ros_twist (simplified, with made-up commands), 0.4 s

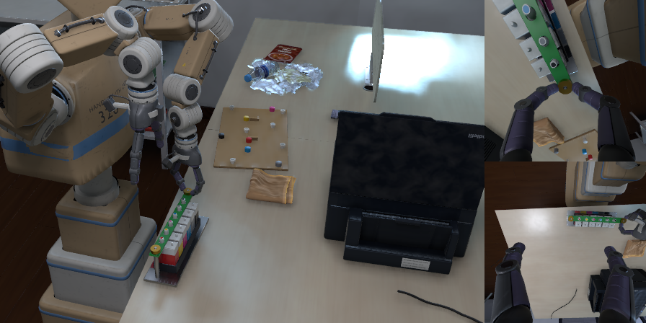R 280 -249 385, 0 0 -100, 0 100 0, 126, tips 0 -74 146, 0 74 147. L 269 29 111, 0 0 -100, -93 36 0, 19, tips 0 18 146, 0 -18 146. Base. Camera 734 -1260 1094, -20 81 -55, 97 25 2

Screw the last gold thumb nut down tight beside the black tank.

right_twist: {linear: {x: 0.000, y: 0.000, z: 0.000}, angular: {x: 0.00, y: 0.00, z: 0.00}}
right_gripper: {position: 0.126}
right_thumb: {thumb_x: 0.000, thumb_y: 0.000, thumb_z: 0.000}
right_index: {index_x: 0.000, index_y: 0.000, index_z: 0.000}
left_twist: {linear: {x: 0.001, y: 0.001, z: 0.001}, angular: {x: 0.00, y: 0.01, z: 0.10}}
left_gripper: {position: 0.023}
left_thumb: {thumb_x: 0.000, thumb_y: 0.041, thumb_z: 0.013}
left_index: {index_x: 0.000, index_y: -0.054, index_z: 0.018}
cmd_vel: {linear: {x: 0.000, y: 0.000}, angular: {z: 0.000}}
